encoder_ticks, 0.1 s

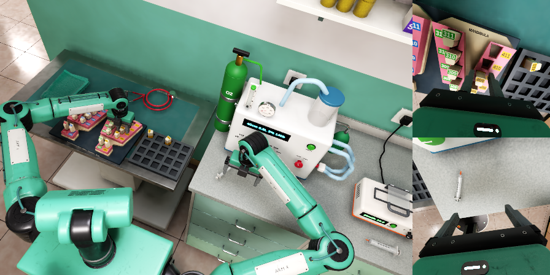R joints 105 55 -88 113 -77 99 -121, 513 -264 256, 0 0 -100, 0 -100 0, 110. L joints 91 49 -101 91 91 -80 47, 633 316 63, -1 0 -100, 9 -100 0, 34. Torso joints 529. Camera -79 -243 1248, 57 13 -81, 36 -93 11
3238,2677,1047,3338,1175,3180,675,110,3083,2611,899,3083,3080,1137,2578,34,529

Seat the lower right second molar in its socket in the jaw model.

3238,2678,1047,3340,1175,3180,676,110,3088,2614,902,3088,3082,1131,2581,34,529
